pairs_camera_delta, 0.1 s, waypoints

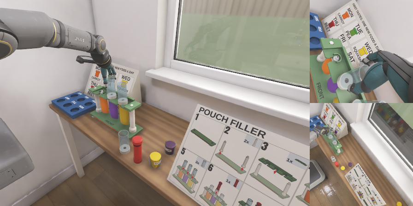R -218 -99 732, -3 87 49, 16 -48 86, 53, tips 13 6 105, 17 72 105, 3 72 105. Base. Camera 532, 4 -86 -51

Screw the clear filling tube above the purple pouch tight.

position x=+4 y=-1 z=-5 rotation rx=+2.8 ry=-40.2 rz=-22.9 grip=+1 thumb thumb_x=+0 thumb_y=-1 thumb_z=+0 index index_x=+0 index_y=+0 index_z=+0 middle middle_x=+0 middle_y=+0 middle_z=+0 | base forward=+0 left=+0 turn_left=+0.0
